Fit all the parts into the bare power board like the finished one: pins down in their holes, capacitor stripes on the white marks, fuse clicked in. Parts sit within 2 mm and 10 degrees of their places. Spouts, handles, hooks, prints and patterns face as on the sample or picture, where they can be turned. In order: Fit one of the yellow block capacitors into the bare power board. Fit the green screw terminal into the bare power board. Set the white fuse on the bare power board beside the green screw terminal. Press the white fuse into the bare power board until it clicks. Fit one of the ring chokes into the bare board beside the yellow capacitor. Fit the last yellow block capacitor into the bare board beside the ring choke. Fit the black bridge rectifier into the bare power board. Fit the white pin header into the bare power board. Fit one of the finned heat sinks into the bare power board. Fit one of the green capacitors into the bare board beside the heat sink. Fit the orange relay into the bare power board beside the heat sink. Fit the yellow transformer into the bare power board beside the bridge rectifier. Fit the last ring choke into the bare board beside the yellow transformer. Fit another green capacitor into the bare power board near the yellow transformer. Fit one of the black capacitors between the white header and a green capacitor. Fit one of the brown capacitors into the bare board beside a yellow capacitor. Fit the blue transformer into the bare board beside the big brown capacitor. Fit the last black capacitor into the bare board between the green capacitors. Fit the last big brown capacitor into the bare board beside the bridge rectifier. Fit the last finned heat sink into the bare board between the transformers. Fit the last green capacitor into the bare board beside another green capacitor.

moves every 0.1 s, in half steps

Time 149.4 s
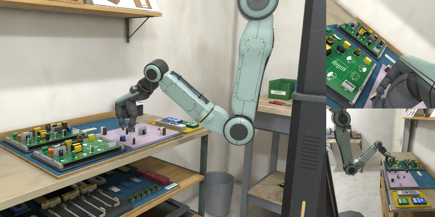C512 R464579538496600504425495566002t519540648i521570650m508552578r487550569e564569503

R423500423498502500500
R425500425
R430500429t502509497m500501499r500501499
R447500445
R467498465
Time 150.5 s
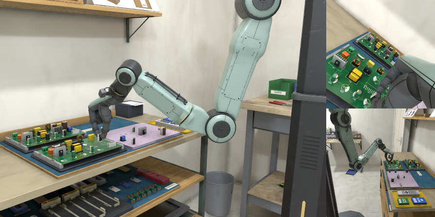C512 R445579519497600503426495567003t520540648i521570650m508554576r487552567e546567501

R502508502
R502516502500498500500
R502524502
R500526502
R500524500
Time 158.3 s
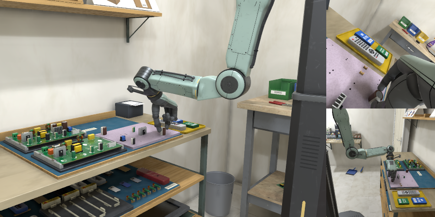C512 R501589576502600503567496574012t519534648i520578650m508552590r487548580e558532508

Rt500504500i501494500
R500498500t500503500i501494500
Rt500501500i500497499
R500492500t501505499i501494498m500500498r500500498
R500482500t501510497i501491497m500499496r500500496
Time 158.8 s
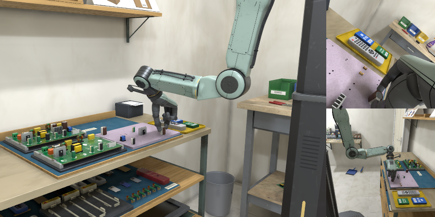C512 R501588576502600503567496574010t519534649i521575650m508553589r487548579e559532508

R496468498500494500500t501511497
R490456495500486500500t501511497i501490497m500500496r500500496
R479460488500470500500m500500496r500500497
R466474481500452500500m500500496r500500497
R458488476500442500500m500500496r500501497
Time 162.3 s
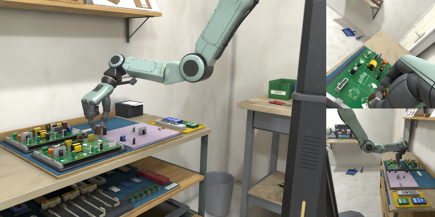C512 R437579542497600497433496426009t519535648i521574650m508554576r487552567e530521526

R498514500500504500500
R500518498500504500500
R500520500
R500518500
R500516500
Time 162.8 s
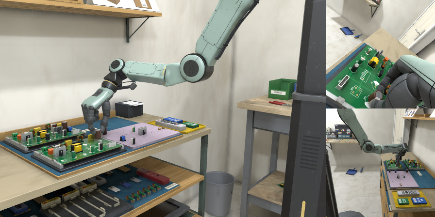C512 R437584542497600497431496428009t519535648i521574650m508554576r487552567e530521526

R500514500
R500510500
R500506500
hold
R500500500
hold
Rt501508498i501493498
Rt500503499i500497499
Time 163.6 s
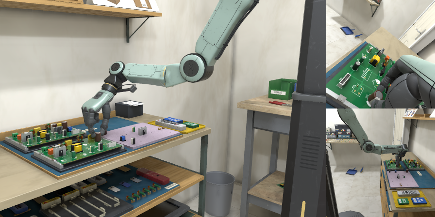C512 R437586542497600497431496428010t519535648i521575650m508554576r487552567e530521526

R500502500t500499500i500501500
hold
R500500500t500499500
R500498500t500499500i500501500
R500496500t500497500i499503500
R500490500t500496500i499504500
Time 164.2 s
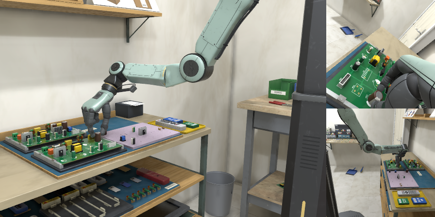C512 R437586542497600497431496428014t519533648i521577650m508554576r487552567e530521526

R502484500t500497500i499504500m500500502r500499503
R504470502t501500500m500497505r500498506
R508460505m500499510r500499506
R525468516t500501500m500500509r500499507
R544486528500498500500m500501506r500499506
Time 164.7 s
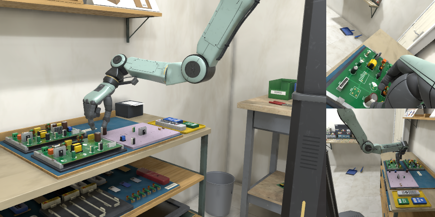C512 R439578544497600497431496428017t520531648i520582650m508552585r487550574e532522526

R559510538r500498505
R570528547m500500503r500499503
R572534547498498500500
R564530542
R549522531500498498500
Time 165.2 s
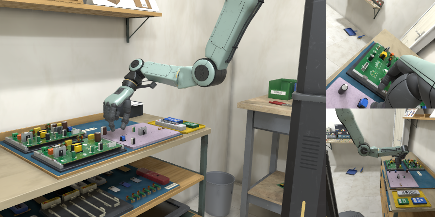C512 R457584555496600496432494427017t519531648i520582650m508552589r487548580e541525527

R530514519
R513506509
hold
hold
hold
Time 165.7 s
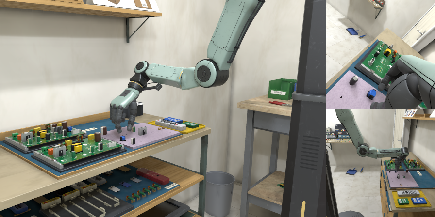C512 R461586558497600497433495426017t519531648i520582650m508552589r487548580e543525528

R497506494
R495512488
R495522484
R493528485
R497524492500498500500
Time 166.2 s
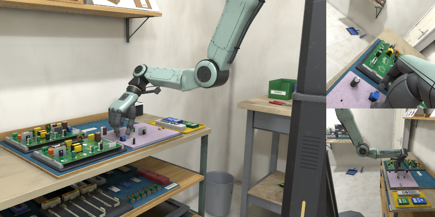C512 R460590555497600497433495426017t519531648i520582650m508552589r487548580e543526527

R498516498t500501501i500497500
R500508500t500504500i501494500
R500504500t500505500i501494500
Rt500506500i501493500
Ri501494500
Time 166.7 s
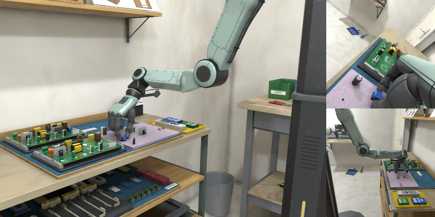C512 R460593555497600497433495426009t520536649i521575651m508552589r487548580e542525527

R500498500t500501500i500498500
R500496500t500503498i500495498r500500499
R500488500t501508498i501492497m500500497r500500497
R500476498t501511497i502489496m500500496r500500496
R495458489i502490497r500500496
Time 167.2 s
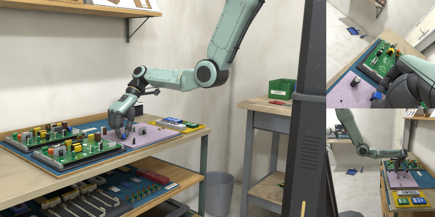C512 R460590555497600497433495426007t520536649i521573650m508552587r487548577e543526527

R484444476m500500496r500500497
R468446457m500500496r500500497
R453458441m500500496r500500497
R448476433m500500496r500501497
R450492435m500500496r500501497
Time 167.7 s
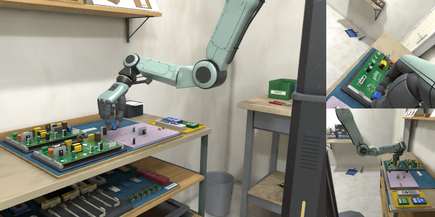C512 R451578542497600497433496426007t519537648i522573650m508552581r487549572e540526523

R462498452
R479500470500502502500m500501497r500501497
R491500487
hold
Rm500501499r500502499
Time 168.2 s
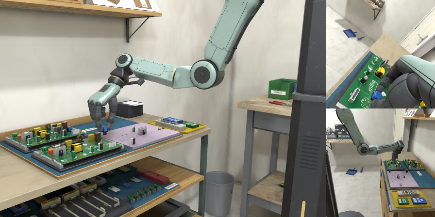C512 R445578535497600497433496426007t519537648i522573650m508553576r487550568e538526520

R500500500498500500500
hold
R500502500
R500514500500504500500
R498528500500508500500
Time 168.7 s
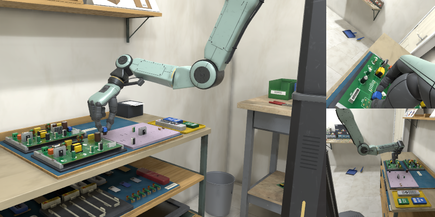C512 R445579535497600496432495427008t519537648i522573650m508554576r487552567e538526520

R498540498
R500542498
R500534500
R500522500
R500514500
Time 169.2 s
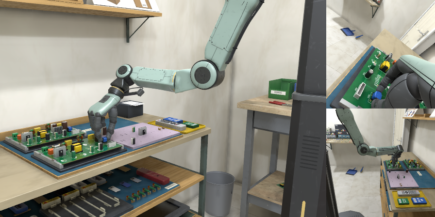C512 R444588534497600496430495429008t519537648i522573650m508554576r487552567e539526520

R500510500
R500506500
hold
hold
R500502500t501505499i500495499
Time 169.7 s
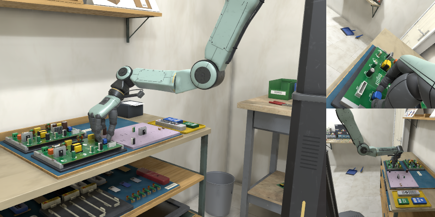C512 R444590534497600497430495429008t520537648i522573650m508554576r487552567e539526520

Rt500499500i500499500
Ri500501500
Rt500499500
R500500500t500499500i500501500
R500496500i500501500
R500492500t500496500i500504500
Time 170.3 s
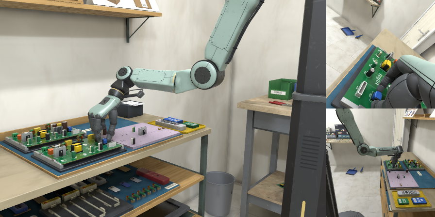C512 R444590534497600497430495429011t519534649i521575650m508554576r487552567e539526520

R500484500t500497500i500503500
R500472500i499503500m500499505r500498504
R504464502t500501500i499502500m500499507r500498506
R513470507500492500500m500500507r500499506
R529480515500482500500t500502500i499499500m499499509r500498509
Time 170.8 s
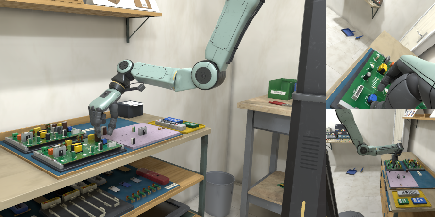C512 R446583535496600497432495427015t519532649i521580650m508553582r487550573e539526520

R554492529500466500500i500499500m500500504r500499506
R577502541500452500500m500500503r500499504
R586510546498446498500m500500502
R586514544498448498500
R565512534498460498500m500500502
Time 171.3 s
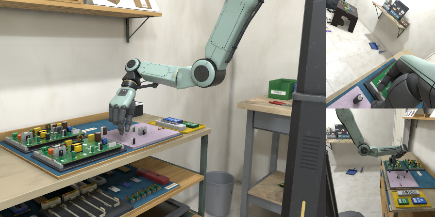C512 R465583545497600495467494406013t519534649i521579650m508552589r487548579e540525526

R540508520500474498500
R519504510
R506502503500496498500
hold
hold
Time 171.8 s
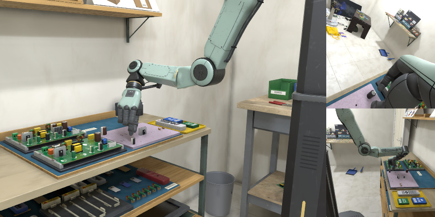C512 R471584548498600495479494402013t519534649i521579650m508553590r487548579e540524528

R501506488
R502512478
R502520480
R501526488
R501524494500498500500
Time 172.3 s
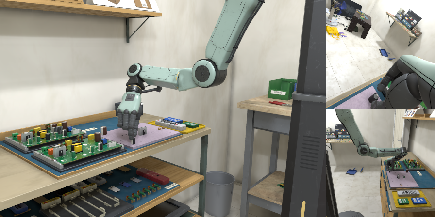C512 R471589544499600495479495402013t519534649i521579650m508553590r487548579e541525526

R500516500t500501500i500497500
R500508502t500505500i500494500
R500504500i500494500
Rt500504500i501494500
Rt500504500i501494500
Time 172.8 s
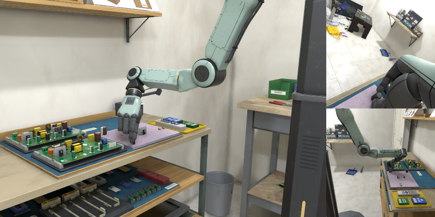C512 R471591544499600495479494402005t519538649i521572651m508553590r487548579e540525526

R500498500t500504500i501494500
R500496500t500502499i500496498m500500499
R500488500t501506498i501493497m500500497r500500498
R500476500500502500500t502511497i502490496m500499496r500500496
R496460496500510500500t501511497i501491497m500500496
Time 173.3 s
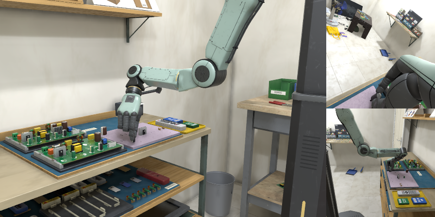C512 R471589544499600495479495402003t519539649i522569650m508553588r487549578e541525525

R493446491500520500500i501491497m500500496r500500497
R486450483500538500500m500500496r500500497
R478464476500554500500m500500496r500500497
R474480472498562500500m500500496r500501497
R472494471498564500500t502510497m500500496r500501497
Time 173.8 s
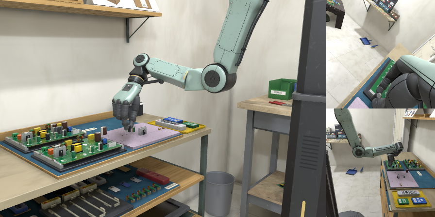C512 R466577539497600496443495418002t519539648i521569650m508553581r487549572e549529518

R471500469500566500500
R471502469500566502500m500501497r500501497
R472502471502566502500
R474502472502564502500
R474500474500560502500m500501499r500501499
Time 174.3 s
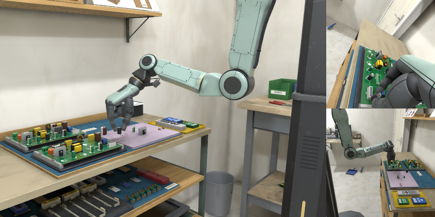C512 R459577531496600498406496466003t519540648i521570650m508554576r487550568e562532507

R476500476500556502500
R478500478502552502500
R480502476502548502500
R478502478502548500500
R480502478500546500500
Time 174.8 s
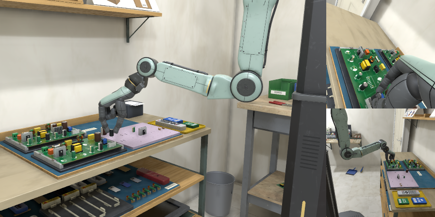C512 R453577526495600500401495510003t519540648i521570650m508555576r487551568e568533503

R478500478500546502500
R480500478500548500500
R478500478500548500500
R476498478502550502500
R476500478502552500500
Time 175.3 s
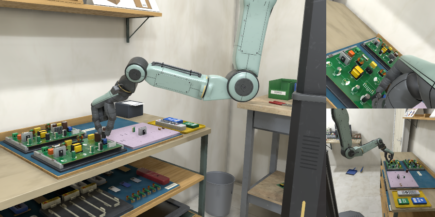C512 R447577520496600503415495553003t519540648i521570650m508555576r487551568e562532502

R474500476500556500500
R472500473500562500500
R471500471500564500500
R471498471500564500500
R471500471498566498500
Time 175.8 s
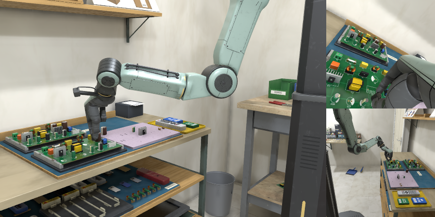C512 R440577513497600505457494590003t519540648i521570650m508555576r487551568e541528497

R471502471498566498500
R472502473500560500500
R476504478500554500500
R482504482498542498500
R487502489498528498500
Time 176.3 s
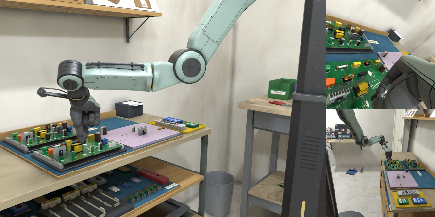C512 R433578505501600506515494599003t519540648i521570650m508555576r487551568e516516489

R494502495500514500500
hold
hold
R502510500498502500500
R504520500498504500500
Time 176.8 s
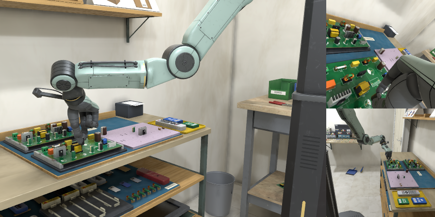C512 R432580505501600505522495597003t519540648i521570650m508555576r487551568e512513489

R502528500
R500530500
R500526500
R500518500
R500512500
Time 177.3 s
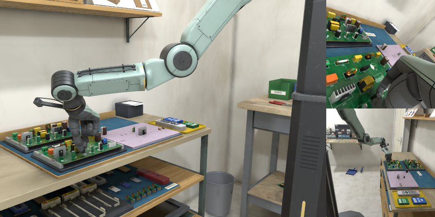C512 R432586505501600505523495597003t519540648i521570650m508555576r487551568e511512488

R500510500
R500508500
hold
hold
Rt501507498i501493498
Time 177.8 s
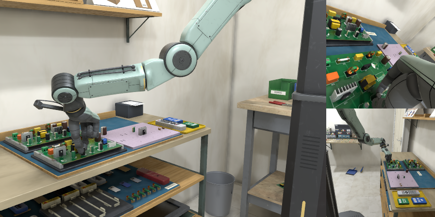C512 R432588505501600505523495597003t520540648i521570650m508555576r487551568e511512488

R500502500t500502499i500498499
Rt500499500i500501500
hold
R500500500t500499500
R500496500t500499500i500501500
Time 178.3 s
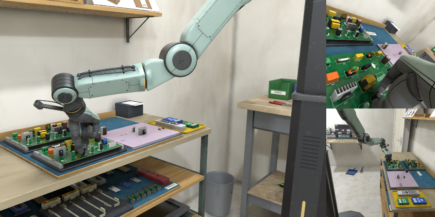C512 R432588505501600505523495597006t519538648i521571650m508555576r487551568e510512488

R500490500t500497500i499503500
R500484500t500496500i499504500
R502470500t500498500i499504500m500499502r500499502
R502458504i500503500m500501504r500498506
R501460516i500502500m500500506r500499506
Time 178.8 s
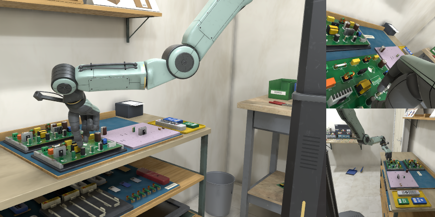C512 R432580505501600505523495597012t519535648i521577650m508555579r487550572e512513489

R503472534500496500500t501499501i500502500m499498509r500499507
R506486565500492500500t500496501i499505500m499498507r500499506
R510494591500490500500t500495500i499505500m500500503
R510498605500488500500m500500503r500500503
R512500612500486500500
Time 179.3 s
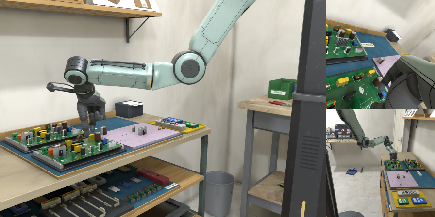C512 R434577527501600504514496599018t519530649i520582650m508553588r487549579e519518497

R512500612502486500500m500500502r500500501
R510502609502488500500m500500501
R510506609500488500500m500500501
R510510609500486502500
R510514607502486502500
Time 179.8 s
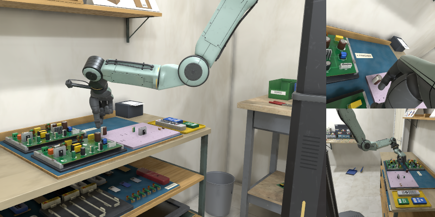C512 R437579557500600503501497600019t519530648i520583650m508552589r487549580e525522509

R511518599502488500500
R507518575502492500500
R504512547502496502500
R500506520
hold
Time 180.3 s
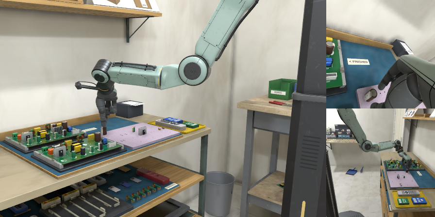C512 R439582572500600504496496600019t519530648i520583650m508552589r487549580e527522515

R500498500
R500500500500498500500
hold
R500500500500500500500
R500500500
R497506508
